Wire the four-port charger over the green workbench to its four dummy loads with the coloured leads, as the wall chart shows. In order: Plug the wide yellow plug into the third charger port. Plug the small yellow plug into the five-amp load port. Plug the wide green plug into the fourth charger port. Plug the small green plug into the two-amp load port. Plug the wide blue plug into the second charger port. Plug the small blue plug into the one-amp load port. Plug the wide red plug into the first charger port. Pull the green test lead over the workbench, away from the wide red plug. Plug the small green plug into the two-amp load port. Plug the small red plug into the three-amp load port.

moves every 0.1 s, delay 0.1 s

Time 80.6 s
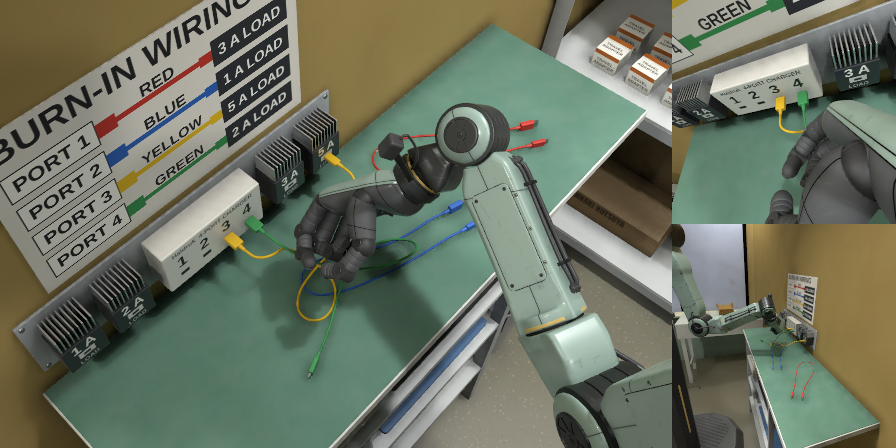C556 R498702368460555427441545567006t522538629i524575631m508552590r487549580e576687317

R500506492514488504500
R500507492514488504500
R501508492513488503500
R501508493513489503500
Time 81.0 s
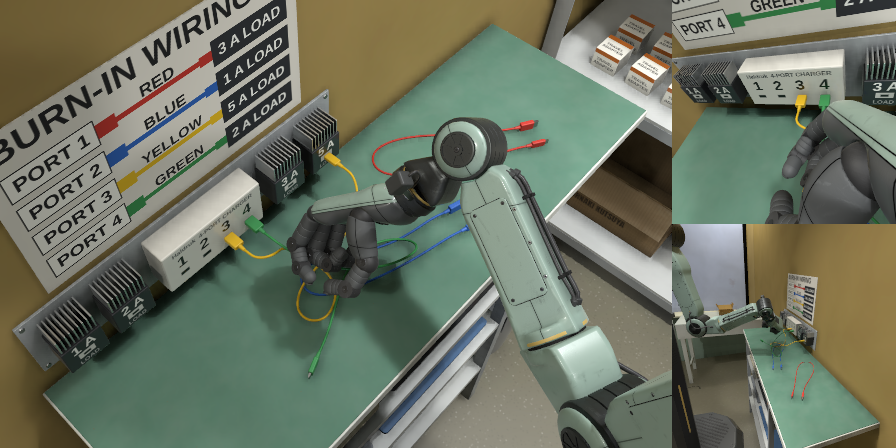C556 R499705365468566432428529563006t522538629i524575631m508552590r487549580e577688313

R500509493513488503500
R500510492513488503500
R501512492513488503500
R501515492514488503500
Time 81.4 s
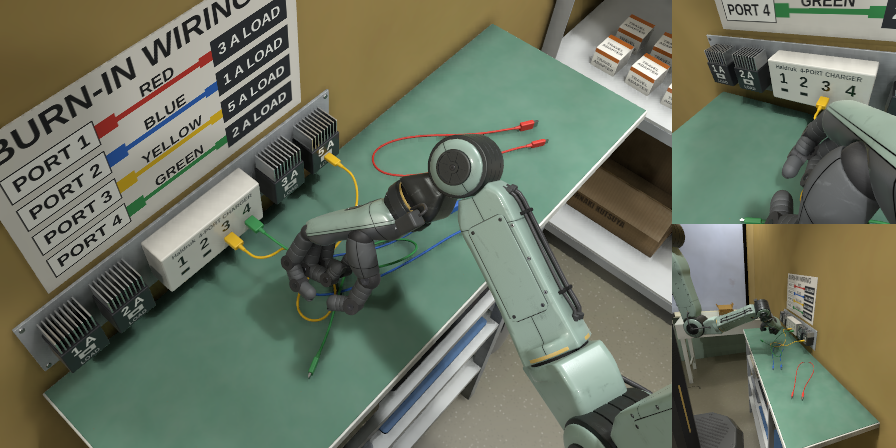C556 R499710362478579444415512551006t522538629i524575631m508552590r487549580e578688310

R500518492513489503500
R500519494510491502500
R500518497506494501500
R500511498
